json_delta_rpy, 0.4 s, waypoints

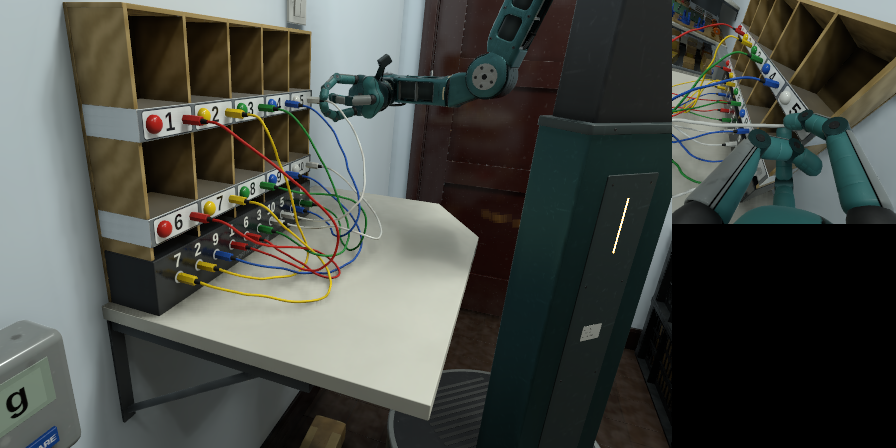R 246 392 265, -27 96 -7, 96 28 5, 15, tips 0 30 106, 8 4 147, -8 5 147. Base. Camera -676 712 353, 87 -34 -35, -35 -94 4

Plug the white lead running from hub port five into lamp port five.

{"arm": {"position": {"x": -3.4, "y": -0.5, "z": -0.4}, "rotation": {"roll": 0.1, "pitch": -0.2, "yaw": -0.8}, "grip": 0.14, "thumb": {"thumb_x": 0.0, "thumb_y": -0.1, "thumb_z": 0.1}, "index": {"index_x": -19.3, "index_y": -11.1, "index_z": -14.2}, "middle": {"middle_x": 19.7, "middle_y": -10.9, "middle_z": -14.8}}, "base": {"forward": 0.4, "left": 0.0, "turn_left": 0.0}}
